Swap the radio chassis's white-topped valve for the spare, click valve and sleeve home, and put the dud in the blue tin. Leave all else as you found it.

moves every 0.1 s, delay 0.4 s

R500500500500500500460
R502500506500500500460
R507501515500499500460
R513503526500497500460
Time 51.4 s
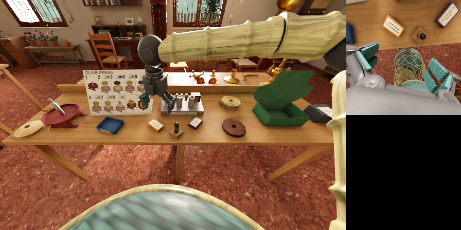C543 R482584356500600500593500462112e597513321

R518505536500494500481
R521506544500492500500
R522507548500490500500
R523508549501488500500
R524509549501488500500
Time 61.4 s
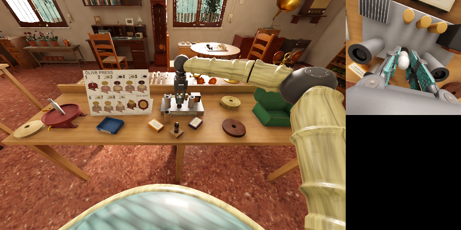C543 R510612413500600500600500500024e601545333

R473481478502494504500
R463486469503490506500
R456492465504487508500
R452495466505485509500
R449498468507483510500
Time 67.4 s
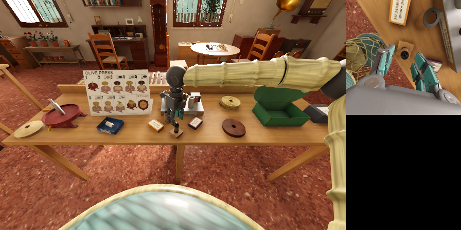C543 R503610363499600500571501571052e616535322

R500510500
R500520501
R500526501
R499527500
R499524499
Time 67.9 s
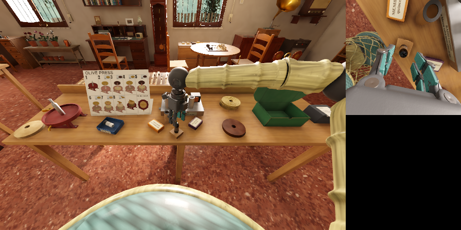C543 R504611363500600500571500571052e617535322

R500519500
R500510500
R500503500
hold
R500499500500500500462
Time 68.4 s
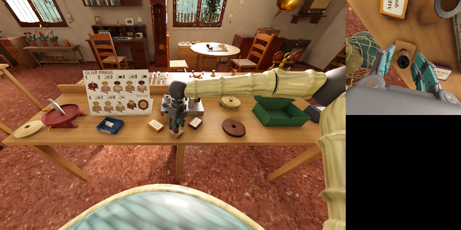C543 R504625363500600500570500571052e616543325

hold
hold
hold
hold
hold
R500489500500500500490
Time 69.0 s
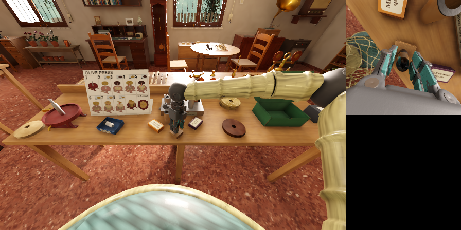C543 R504626363500600500570500571024e616543325

R500477502500501500500e501491496
R501469513500506499500e498488497
R503468528500513499500
R504469542500521500500
R505472551500527500500
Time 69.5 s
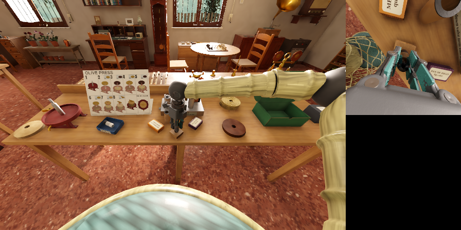C543 R504621364500600500571500570023e616541324

R507476557501531500500
R507481560501532500500
R507488558501528500500
R506494555501524499500
R504506542502516499500
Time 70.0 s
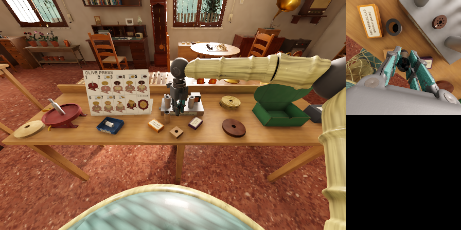C543 R507605387500600499594500535023e610534325

R503516527502508500500
R502520512
R501519503
R500512499
hold
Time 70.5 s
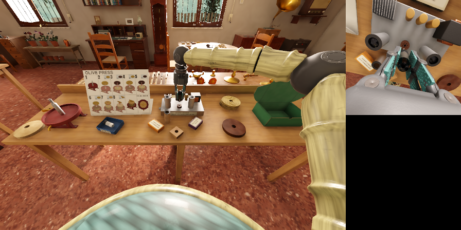C543 R510604411500600500600500499023e600535330

hold
hold
R499501500
R499504500500498500500
R500505500500497500500
R500506500
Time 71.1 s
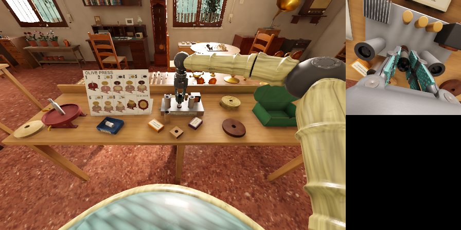C543 R510610413500600501600500498023e599539332

R500505500
R500505500
R500505500
R500505500
R500504500
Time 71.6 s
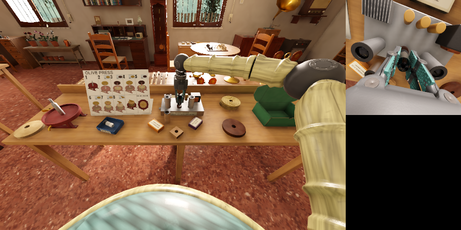C543 R510613413500600500600500501023e599540333

hold
hold
R500500499
hold
R500502500
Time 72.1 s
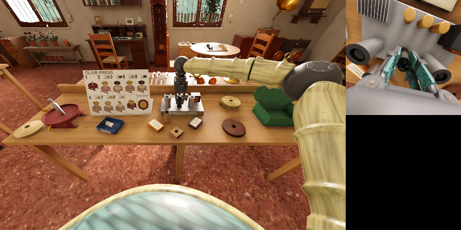C543 R510615413500600500600500501023e599541333

R500506500
R500509500
R500514500
R500517500
R500517500
R500517500499500500500
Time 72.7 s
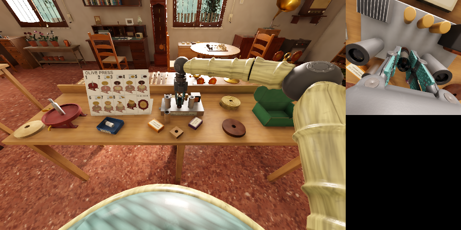C543 R510616413500600501600500501023e600542333

hold
hold
R500510500
R500504500
R500501499
R500499499
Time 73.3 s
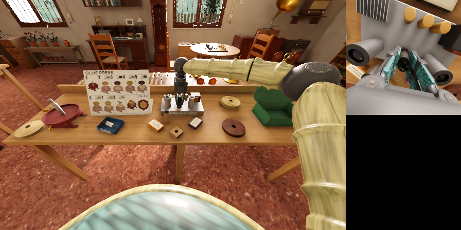C543 R510616414500600501600500501023e599542334

R500498499
hold
hold
R500499500500500500500
hold
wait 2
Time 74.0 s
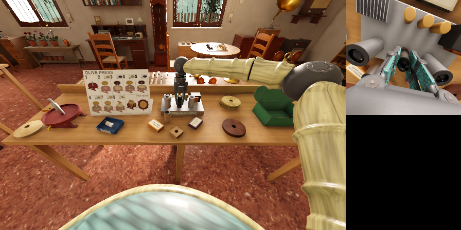C543 R510616413500600501600500501023e600542333

R500500500
hold
hold
hold
R500500500500500500522
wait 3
R500497500
R500486499
R500474499500500500514
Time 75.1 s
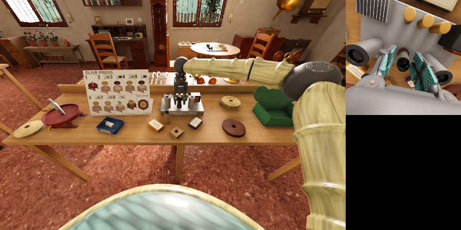C543 R510616413500600501600500501045e599542333

R499466499
R496466496
R489475487
R480486476
R471500465499501500500
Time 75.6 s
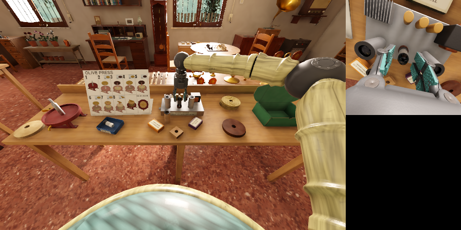C543 R510606413500600501600500501060e599537332

R466510459
R467519461
R473524467
R483524479499500500500
R492519490
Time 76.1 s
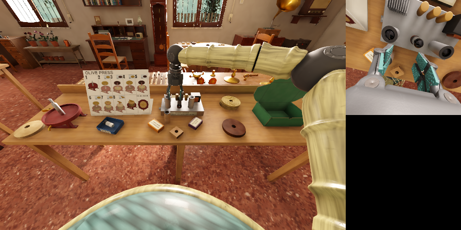C543 R498601398500600500600500500059e597531330

R498510497
R500503499
hold
hold
R500510500
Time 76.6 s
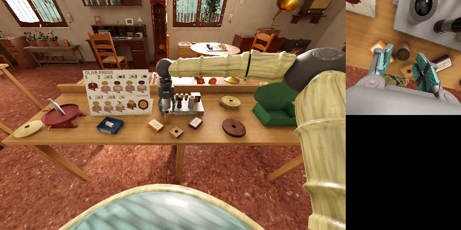C543 R490611388500600500600500500059e595534332

R500520500
R500526500
R500526500
R500522500
R500518499
R499510500
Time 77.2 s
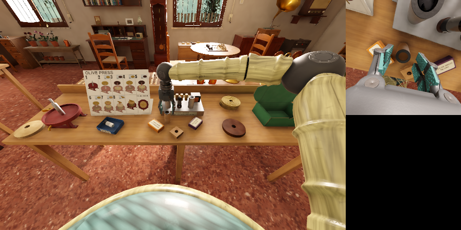C543 R490617388500600500600500500059e595538333

hold
hold
R500499499500500500466
hold
hold
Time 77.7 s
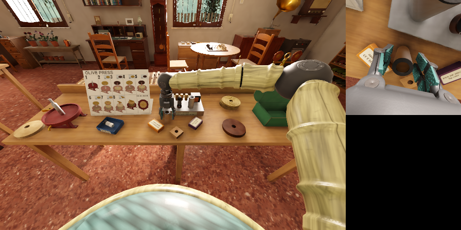C543 R490627388500600500600500500059e594541335

R500500500
hold
hold
R500488500500500500490
R500475501
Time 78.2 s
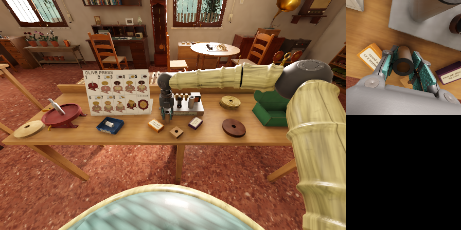C543 R490626388500600500600500500036e595541335

R502460503
R506452507e501476491
R512448515
R518451522
R524457530
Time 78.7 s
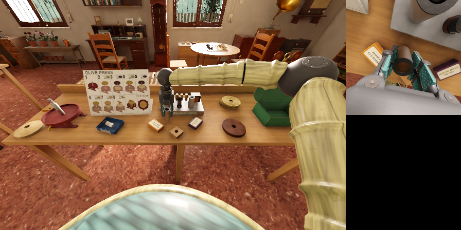C543 R490616389500600500600500500036e595537333

R528465535
R529477536
R527489534
R519503523
R510511513
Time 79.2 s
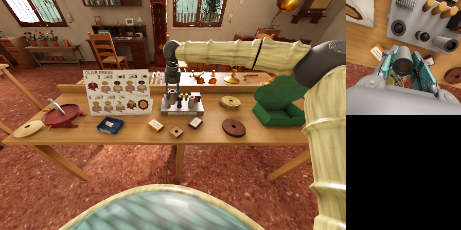C543 R501591402500600499600500500036e597528329

R503510505
hold
hold
hold
R500510500
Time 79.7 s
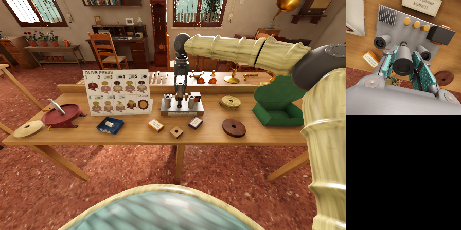C543 R510592413500600499600500500036e597531330

R500521500
R501527500
R500527500
R499527499
R500526499
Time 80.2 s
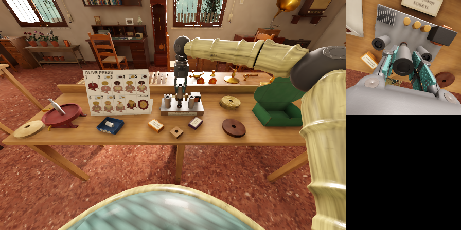C543 R510596413500600499600500500036e598533331

R500518500
R500510500
R500505500
R500503499
R500502499
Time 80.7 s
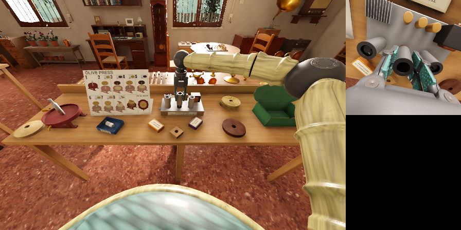C543 R510609413500600499600500500036e599539332

R500501500
hold
hold
R499505500
R499510500
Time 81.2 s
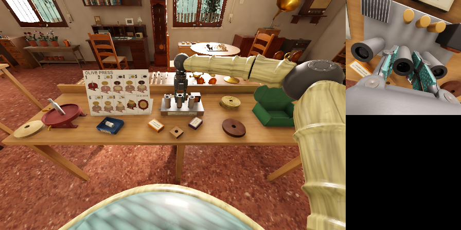C543 R510612413500600500600500500036e599541333

R500511500
R500509500
R500510499
R500512500
R500513500
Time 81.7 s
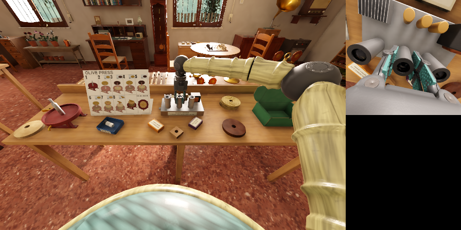C543 R510615413500600499600500500036e599542333

hold
hold
R500513500
R500514500
R500515500
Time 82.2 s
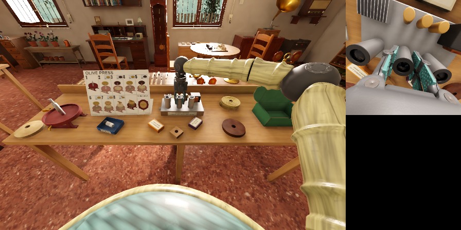C543 R510615413500600500600500500036e599543334

R500515500
hold
hold
hold
R500508500
R500503500
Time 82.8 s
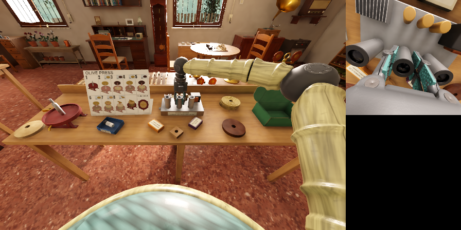C543 R510616413500600500600500500036e599543334

R500500500
R500499500
R500498500
hold
hold
R500500500500500500500
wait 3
R500500500500500500522
hold
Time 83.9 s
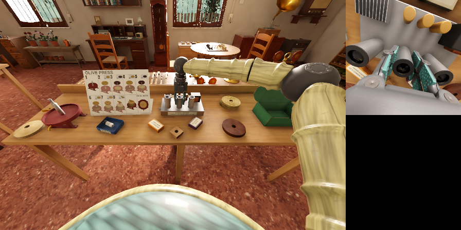C543 R510616413500600500600500500036e599543333

hold
hold
R500495499
R500482499
R500467498
R500455495
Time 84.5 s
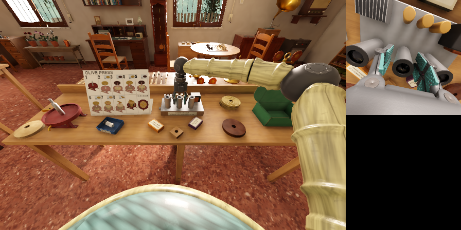C543 R510616413500600500600500500058e599543333

R499451487
R499457475
R500466468
R500478471
R500489480
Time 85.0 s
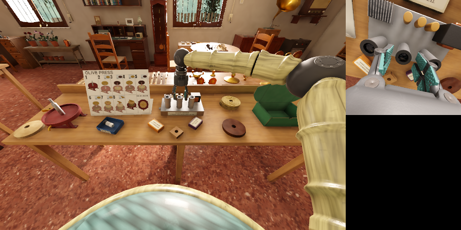C543 R510600411500600500600500500058e600534330

R499497491
hold
hold
hold
R500500500
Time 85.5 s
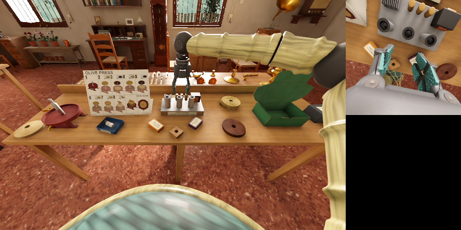C543 R510587398500600501600500500058e606526324

hold
hold
hold
hold
hold
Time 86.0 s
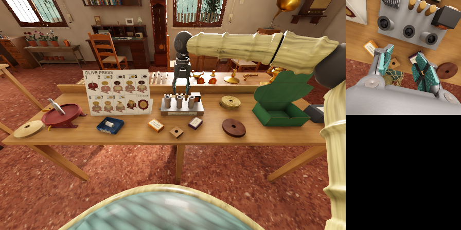C543 R510587398500600500600500500058e606526324

hold
hold
hold
hold
hold
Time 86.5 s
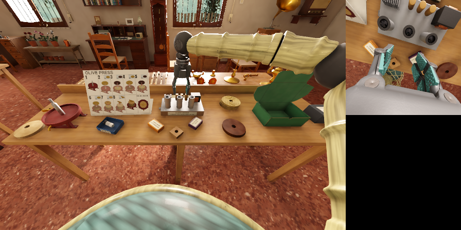C543 R510587398500600500600500500058e606526324

done
